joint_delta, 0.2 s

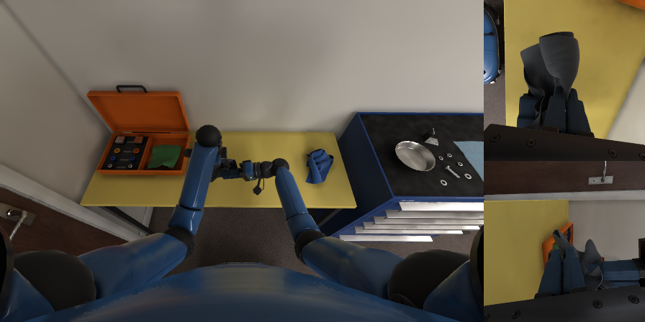R joints -9 13 70 76 -79 -15, 499 68 154, 0 96 -26, -17 26 95, 7. L joints -16 15 103 -3 -105 -76, 542 100 193, 23 0 -97, 97 0 23, 7. Torso joints 774. Base. Head 0 57. Camera 100 0 887, 54 0 -84, 0 -100 0

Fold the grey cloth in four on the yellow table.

R500500500500500499498 L501501498500498499493 B500500500
